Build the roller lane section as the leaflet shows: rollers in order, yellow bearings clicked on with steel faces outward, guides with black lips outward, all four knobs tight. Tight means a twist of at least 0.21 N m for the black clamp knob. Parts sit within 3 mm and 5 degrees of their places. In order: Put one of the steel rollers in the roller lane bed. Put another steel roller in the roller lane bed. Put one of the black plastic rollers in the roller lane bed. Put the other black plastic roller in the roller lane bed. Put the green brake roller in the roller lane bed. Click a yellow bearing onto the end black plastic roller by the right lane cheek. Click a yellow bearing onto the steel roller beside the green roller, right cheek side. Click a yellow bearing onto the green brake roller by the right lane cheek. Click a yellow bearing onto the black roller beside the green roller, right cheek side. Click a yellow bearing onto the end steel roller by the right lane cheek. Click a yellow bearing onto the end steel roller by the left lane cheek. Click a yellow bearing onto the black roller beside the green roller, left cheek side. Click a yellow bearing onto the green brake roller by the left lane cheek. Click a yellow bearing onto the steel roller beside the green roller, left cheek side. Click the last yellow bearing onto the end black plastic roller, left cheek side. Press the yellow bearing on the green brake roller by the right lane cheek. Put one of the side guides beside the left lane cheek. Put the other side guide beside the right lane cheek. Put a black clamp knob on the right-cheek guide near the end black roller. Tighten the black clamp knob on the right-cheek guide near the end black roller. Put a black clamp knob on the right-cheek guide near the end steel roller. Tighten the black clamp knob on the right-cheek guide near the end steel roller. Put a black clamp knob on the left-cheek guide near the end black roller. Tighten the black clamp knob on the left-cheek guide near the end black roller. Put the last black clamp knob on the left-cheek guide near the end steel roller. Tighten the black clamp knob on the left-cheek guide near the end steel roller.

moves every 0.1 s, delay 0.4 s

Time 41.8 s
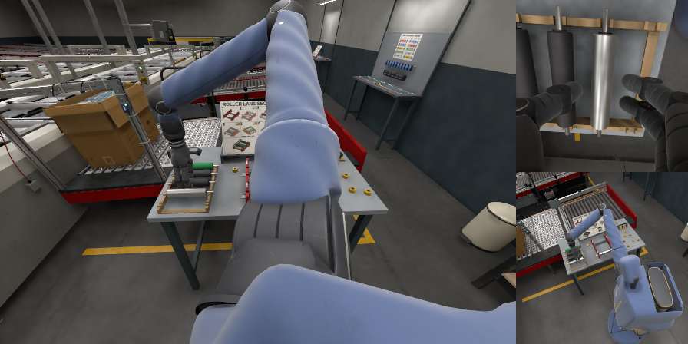C537 R416634414500600503506503400047t500464676i515533678m485534678e514499412 E426537

R490531500
R495528499
R499520499501500501500
R500509499
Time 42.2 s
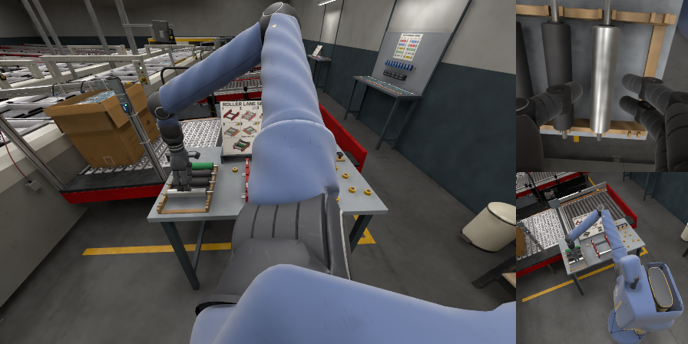C537 R413640415500600503507503400047t500464676i515533678m485534678e510500413 E426537

R501502499
Rt500500501
Rt500503501i500496500m500496500
Rt500511500i500488500m500488500
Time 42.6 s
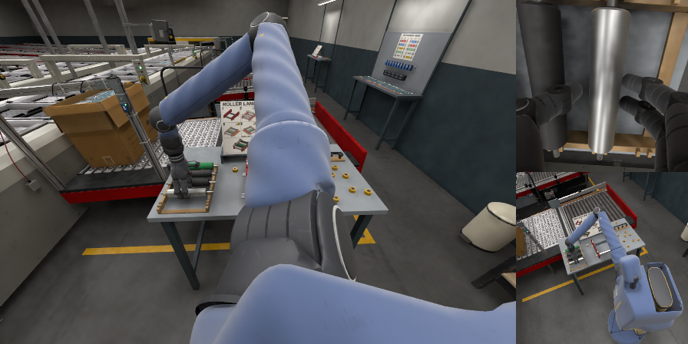C537 R411651415500600503507503400047t500464676i515534678m485534678e503505415 E426537

Rt500512500i500488500
Rt500502499i500499499m500499499
Rt500508496i500493496m500494497
Rt500519491i500484493m500485494
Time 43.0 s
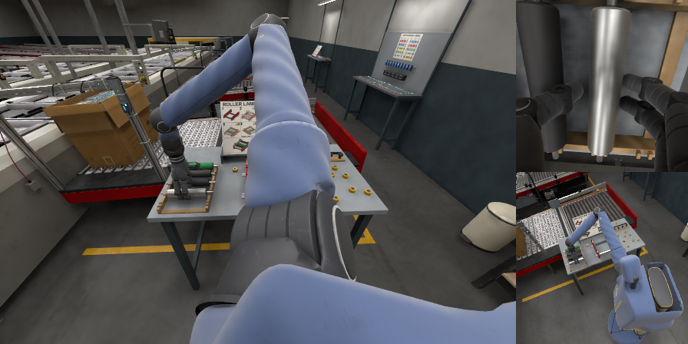C537 R411652415500600504507504400044t500466677i515533678m485533678e503506415 E426537

Rt500526488i500478492m500479492
Rt500524490m500479493
Rt500526490i500476492m500477492
Rt500525490
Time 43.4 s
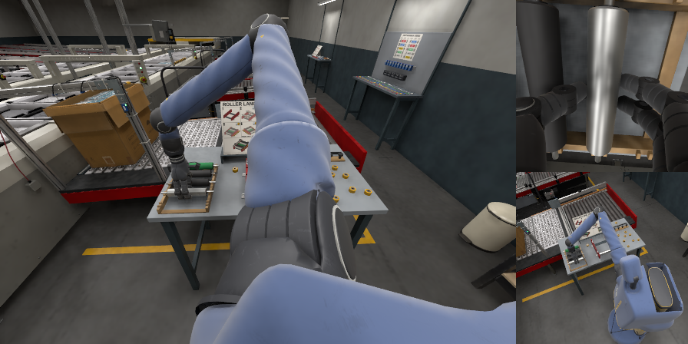C537 R411652415500600503507503400035t500472676i515529678m485529678e503506415 E426537

hold
hold
hold
R501496499
R501495499
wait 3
